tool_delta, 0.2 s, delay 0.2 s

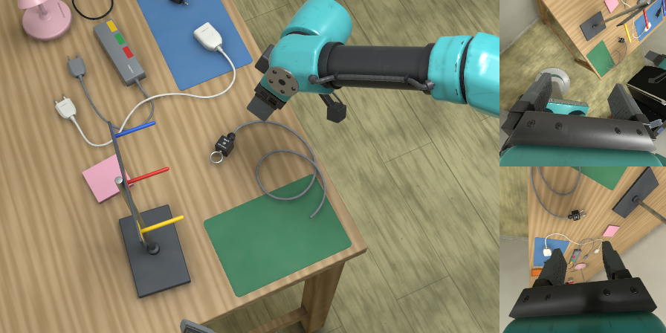R 3 1029 586, -37 93 -1, -48 -20 -86, 60. L -103 814 109, -17 90 40, 41 -31 86, 94. Camera 1288, -3 91 41, 100 3 0

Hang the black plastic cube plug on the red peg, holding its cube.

R482486571494515577500 L500500500500500500500
